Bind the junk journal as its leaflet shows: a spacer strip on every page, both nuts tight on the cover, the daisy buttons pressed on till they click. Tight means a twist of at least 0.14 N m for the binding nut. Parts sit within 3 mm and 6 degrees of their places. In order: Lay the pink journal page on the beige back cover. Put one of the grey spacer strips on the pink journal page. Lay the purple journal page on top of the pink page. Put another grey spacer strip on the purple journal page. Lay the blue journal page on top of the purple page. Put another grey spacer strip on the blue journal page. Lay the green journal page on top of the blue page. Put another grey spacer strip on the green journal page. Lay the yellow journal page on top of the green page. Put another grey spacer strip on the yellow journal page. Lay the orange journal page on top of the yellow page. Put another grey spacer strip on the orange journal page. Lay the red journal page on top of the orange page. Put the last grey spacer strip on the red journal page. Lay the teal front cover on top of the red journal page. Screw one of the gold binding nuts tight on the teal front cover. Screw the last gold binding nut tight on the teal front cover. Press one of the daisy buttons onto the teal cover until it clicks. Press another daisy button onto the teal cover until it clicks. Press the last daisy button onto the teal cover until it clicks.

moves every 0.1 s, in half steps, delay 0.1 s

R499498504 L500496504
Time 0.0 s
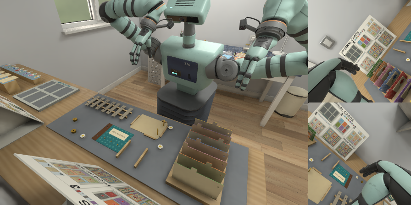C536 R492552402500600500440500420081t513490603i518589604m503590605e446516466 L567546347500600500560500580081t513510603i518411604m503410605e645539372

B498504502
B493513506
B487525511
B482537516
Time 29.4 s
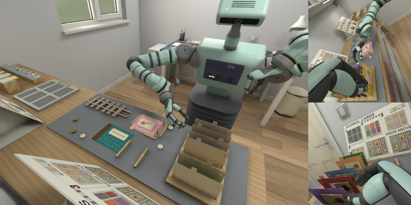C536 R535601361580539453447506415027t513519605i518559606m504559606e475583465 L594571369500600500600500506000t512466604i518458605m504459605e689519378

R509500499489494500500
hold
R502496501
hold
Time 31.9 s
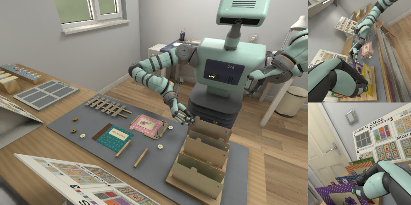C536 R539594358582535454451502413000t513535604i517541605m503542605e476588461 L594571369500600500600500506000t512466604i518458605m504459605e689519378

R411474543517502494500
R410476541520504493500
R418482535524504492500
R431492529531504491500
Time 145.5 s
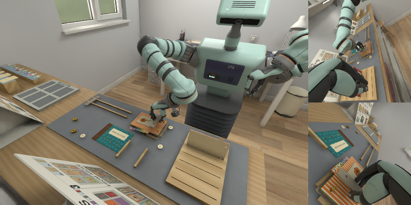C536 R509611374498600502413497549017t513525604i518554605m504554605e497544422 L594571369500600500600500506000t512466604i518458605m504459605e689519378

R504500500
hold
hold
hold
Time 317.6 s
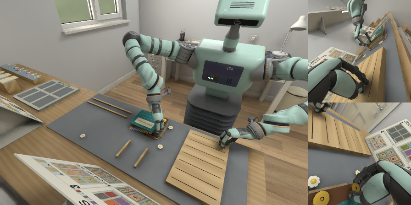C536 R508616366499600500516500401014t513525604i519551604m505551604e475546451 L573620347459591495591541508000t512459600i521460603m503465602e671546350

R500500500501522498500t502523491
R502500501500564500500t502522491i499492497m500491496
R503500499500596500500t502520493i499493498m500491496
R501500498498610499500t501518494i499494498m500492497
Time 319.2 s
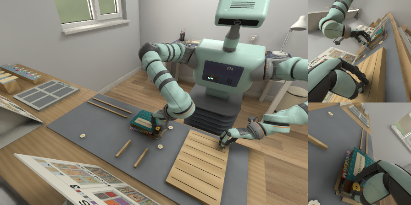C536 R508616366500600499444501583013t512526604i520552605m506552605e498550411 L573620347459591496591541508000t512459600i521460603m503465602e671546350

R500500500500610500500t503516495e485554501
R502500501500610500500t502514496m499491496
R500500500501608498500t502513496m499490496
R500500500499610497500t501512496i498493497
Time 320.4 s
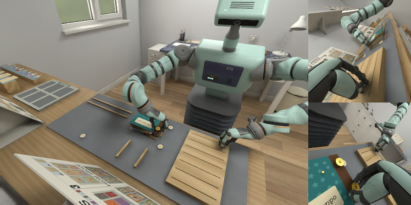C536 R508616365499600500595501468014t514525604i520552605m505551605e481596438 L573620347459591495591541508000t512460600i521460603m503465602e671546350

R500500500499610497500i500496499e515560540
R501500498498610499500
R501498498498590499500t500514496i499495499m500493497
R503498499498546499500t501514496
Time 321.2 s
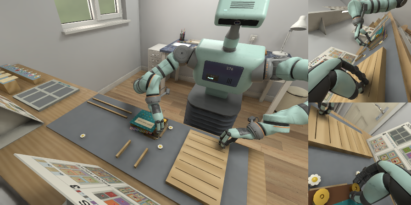C536 R508616365500600499521499402014t512524604i520551605m506551605e484609448 L573620347459591495591541508000t512460600i521460603m503465602e671546350

Rt500501500i500499500m500499500
Rt500499500i500501500m500501500
Rt500498500i500502500m500501500
Rt500498500i500502500m500502500
Rt500498500i500503500m500503500
Rt500496500i500505500m500507500
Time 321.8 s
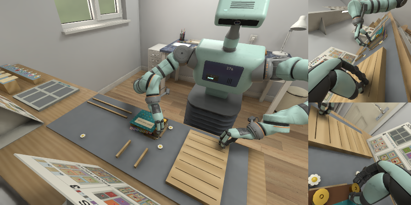C536 R508616365500600499521499402018t512522604i520553605m506553605e484609448 L573620347459591496591541508000t512460600i521460603m503465602e671546350

Rt501495500
Ri500504500
Rt501497500
hold
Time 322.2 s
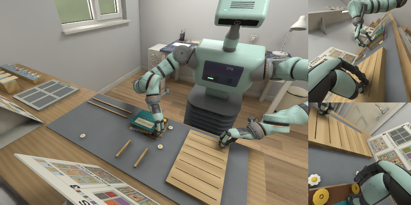C536 R508616365500600499521499402027t512519604i520557605m506558605e484609448 L573620347459591496591541508000t512460600i521460603m503465602e671546350

R500494500
R500492500t500501500
R502488501t500502500
R502488501500484500500
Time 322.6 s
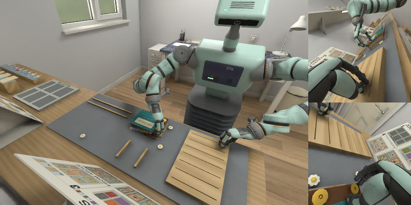C536 R508615365500600499521500402030t513517604i520559605m506559605e484609448 L573620347459591496591541508000t512460600i521460603m503465602e671546350

R500494500502442501500t500502500
R499498502502406501500e491472477
R500496500500392500500
R500498500501390498500
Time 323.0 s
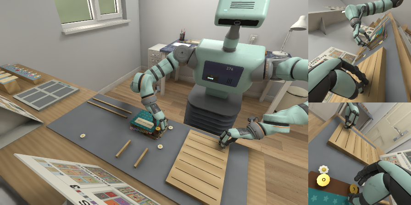C536 R509614366499600500566501425027t513519604i520559605m506559605e483605445 L573620347459591495591541508000t512460600i521460603m503465602e671546350

R500496500501390498500
R500496500500392500500
R500496500498392499500
R500496500498392499500
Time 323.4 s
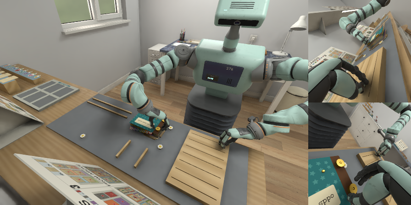C536 R508614365500600500600500498027t513519604i520559605m506559605e481590434 L573620347459591495591541508000t512460600i521460603m503465602e671546350

R500496500499390502500
R502498501499390502500
R502498501499392502500
R502498501499390502500
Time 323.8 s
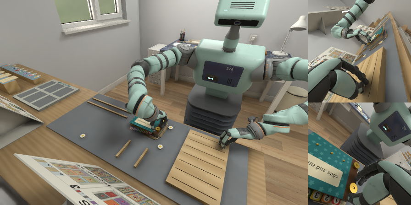C536 R508614365501600500569500572027t513519604i520559605m506559605e487570420 L573620347459591496591541508000t512460600i521460603m503465602e671546350

R502498501499390502500 Li501500501
R502498501499390502500
R501498503499388502500e530456483
R501498503501388503500
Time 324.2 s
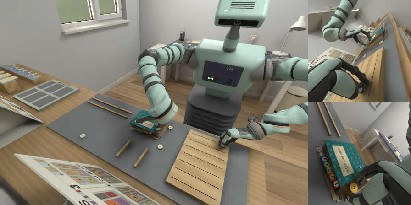C536 R508614365501600499494501600027t513519604i520559605m506559605e497555411 L573620347459591496591541508000t512460600i522460604m503465602e671546350

R499500502499390502500 Li499500499
R500500500500390500500
R500498500500392500500
R501498503499392502500e473478532
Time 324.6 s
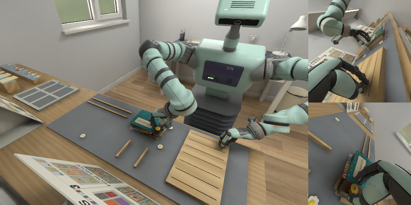C536 R508614365500600500421500562027t513519604i520559605m506559605e498546413 L573620347459591496591541508000t512460600i522459603m503465602e671546350

R501498503500392500500
R500498500500394500500
R500498500498392499500
R499498502499392497500
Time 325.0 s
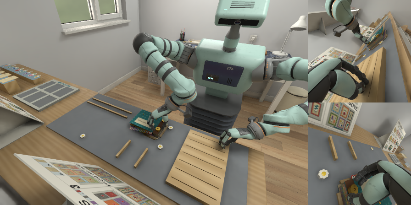C536 R508614365499600500401499483027t513519604i520559605m506559605e491541422 L573620347459591496591541508000t512460600i521459603m503465602e671546350

R499498502501394498500
R499498502501392498500
R499498502499392497500
R497498501499392497500
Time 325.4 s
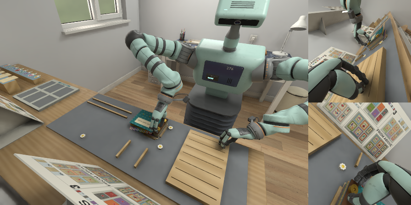C536 R509614365499600501446500416027t513520604i520559605m506559605e480542438 L573620347459591496591541508000t512460600i521459603m503465602e671546350

R497500501501392498500
R498500499499410497500
R497504497497454497500
R497510497
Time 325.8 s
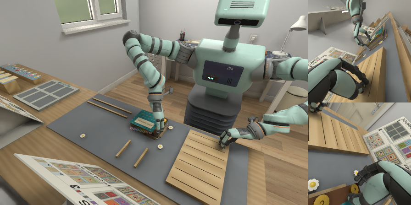C536 R509614366499600500514500401027t513520604i520559605m506559605e475545450 L573620347459591496591541508000t512460600i521459603m503465602e671546350

hold
R500500500501500498500 Li499501500
hold
hold
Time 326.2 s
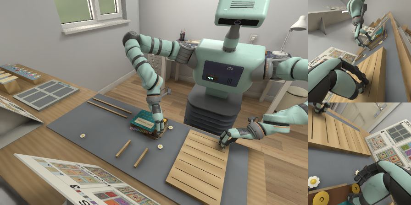C536 R508616365500600500516500401027t513520604i520559605m506559605e475546451 L573620347459591496591541508000t512460600i521459603m503465602e671546350

Rt500504500i500496500m500495500
Rt500505500
Ri500496500m500494500
Rt500499500i500496500m500496500
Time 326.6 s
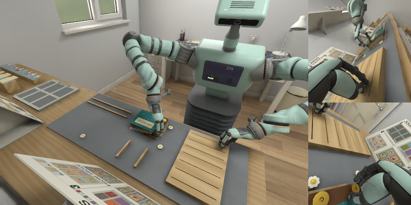C536 R508616365500600500516500401022t513522604i520557605m506556606e475546451 L573620347459591496591541508000t512460600i521459604m503465602e671546350

Rt500502499i500501500m500499499
Rt501510497i500497499m499496498
Rt502520493i499493497m499492496 Lm497493505
Rt503527489i498488496m499489495
hold
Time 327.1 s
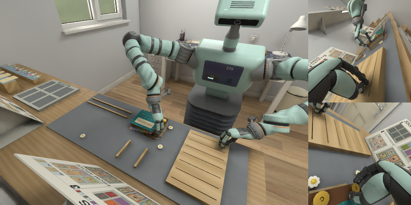C536 R508616366500600500516500401015t513524604i520552604m505552604e475546451 L573620347459591495591541508000t512460600i521459604m503465602e671546350

R500498500500502500500m500489495
R502500501500518500500t502525490
R502500501500560500500
R502500501500596500500t502523491m499489495
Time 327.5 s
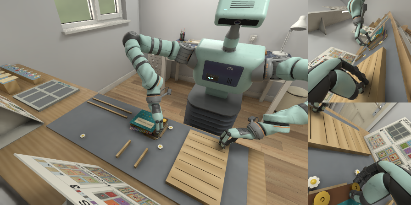C536 R508616366500600500511500401013t513526603i519552604m506551604e475546451 L573620347459591495591541508000t512460600i521459604m503465603e671546350

R501498498500608500500t502521492i499491497m499489495
R501498498500610500500t502520493i499492498m499490496
R501498498499610502500
R501498498499610502500t502519493i499493498m499491496
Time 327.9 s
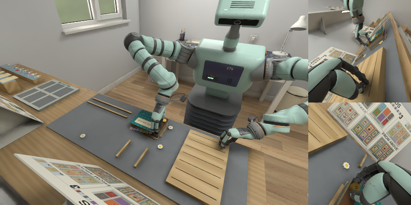C536 R508616366501600500439501421013t512526604i520552604m506552604e479545439 L573620347459591495591541508000t512460600i521459604m503465603e671546350

R500498500501612503500t503518494i499494498
R500498500501612503500t503517494i499495498m499492496
R500498500502610501500t503516495m500493497
R500498500500610500500t502516495i499495498
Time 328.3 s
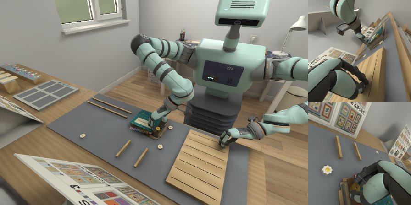C536 R508616366501600499400500492013t513525604i520551604m505551604e490544422 L573620347459591496591541508000t512460600i521459604m503465603e671546350

R500498500500610500500
R500498500502610501500t502517494i499494498m500492496
R500500500502610501500 Li500501500
R500498500500610500500e510542480
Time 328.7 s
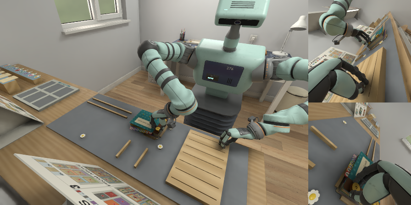C536 R508616366501600500427501568014t513526604i520552604m506552605e497548413 L573620347459591496591541508000t512460600i521459604m503465603e671546350

R500498500500610500500t502518494i499493498m499490496
R500500500500610500500t503519493i499492497
R502498501500610500500i499491497m499489495
R501498503500608500500t502517494e462566526
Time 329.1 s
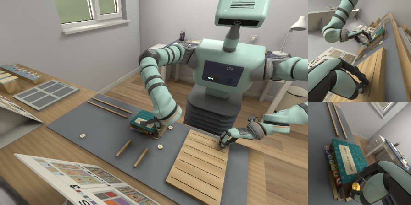C536 R508616365500600500502500600013t513527604i520553605m505553605e497557411 L573620347459591496591541508000t512460600i521460604m503465603e671546350

R499500502500608500500
R499500502501608498500
R501500503499610497500t500517494i498492497m499491496
R501500503498610499500
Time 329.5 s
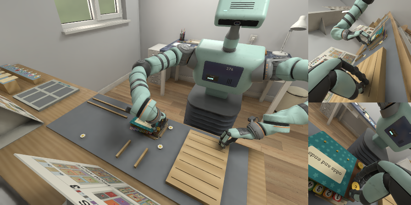C536 R508616365500600500574500567013t514526604i521553605m505552604e488572419 L573620347459591495591541508000t512460600i521460604m503465603e671546350

R502500501500610500500e479596567
R502500501501610498500
R502500501499610497500 Lt495505501
R502500501498608499500e507582556
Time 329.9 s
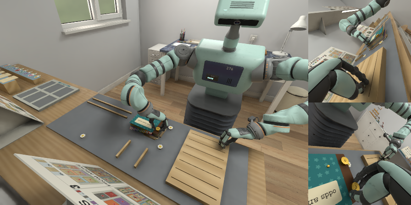C536 R508616366499600500600501500013t513526604i520552604m504551604e482592434 L573620347459591495591541508000t512460600i521460604m503465603e671546350

R503498499498608499500
R503498499500608500500
R503498499500608500500
R503498499499592497500e517534513
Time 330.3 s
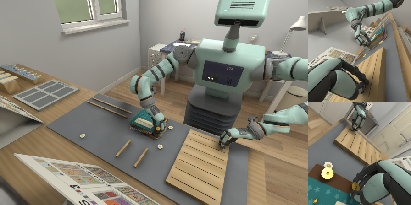C536 R508616366499600500559501419013t513526604i520552604m504551604e484607446 L573620347459591495591541508000t512461600i521460604m503465603e671546350

R503498499498548499500
R503498499498514499500
hold
Li499501499
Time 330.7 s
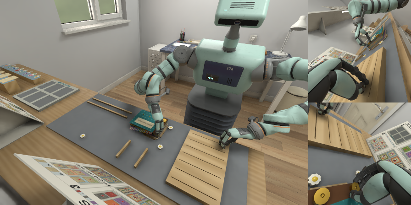C536 R508616366500600499520499402013t512526604i520552604m504551604e486611448 L573620347459591495591541508000t512461600i521460604m503465603e671546350

Rt501512496i499495498m501495498
Rt500503500i500499500m500499500
Rt500499500i500501500m500501500
Rt500499500i500502500m499501500
Rt500499500i500502500m500502500
Rt500498500i500503500m500503500
Rt500497500m500503500
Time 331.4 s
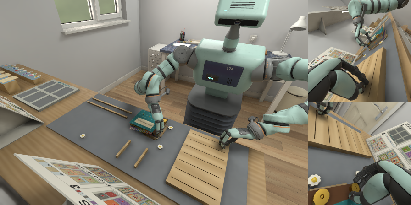C536 R508616366500600499520499402018t512523604i520554604m504553605e486611448 L573620347459591495591541508000t512461600i521460603m503465603e671546350

Rt500497499i500501500
hold
Rm500501500
hold
R500494500502500501500i500501500m500502500
R501490498t500500501i500502501m501502501
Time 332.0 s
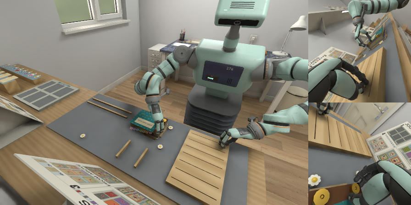C536 R508616366500600499520499402023t512520603i520556604m504556605e486611448 L573620347459591495591541508000t512461600i521460603m503465603e671546350

R501490498
R500490500502486501500t501499501i500502501m501502501
R500494500502448501500m501501500
R500498500500412500500
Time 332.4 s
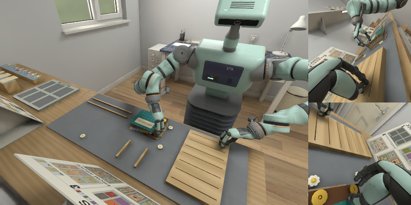C536 R508614365500600500522500402025t512520604i520558605m505558605e485609446 L573620347459591495591541508000t512461600i521460603m503465603e671546350

R498498499500398500500
R500496500500396500500 Li500501500
R500496500501398498500e495438451
R500498500501396498500
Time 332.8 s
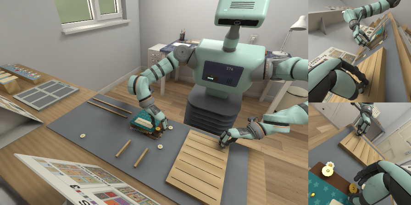C536 R508614365499600501577501436027t513519605i520559605m505559605e482600441 L573620347459591495591541508000t512461600i521460603m503465603e671546350

R502498501500396500500
R500496500500398500500
R500496500500398500500 Lt495505501
R500496500498396499500
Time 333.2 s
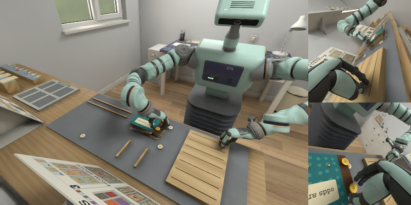C536 R508614365500600501598500519027t513519605i520559605m505559605e483583428 L573620347459591495591541508000t512461600i521460604m503465603e671546350

R502496501498396499500
R502498501499396502500
R502498501499396502500
R500498500499396502500
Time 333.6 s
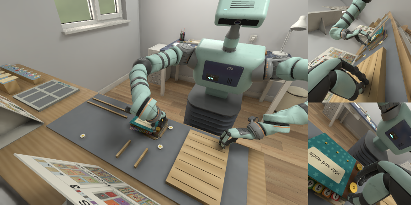C536 R508614365500600500556500583027t513519605i520559605m505559605e491565415 L573620347459591495591541508000t512461599i521460604m503465603e671546350

R499498502499394502500
R501500503501394503500e526458487
R501500503501394503500
R502500501500396500500
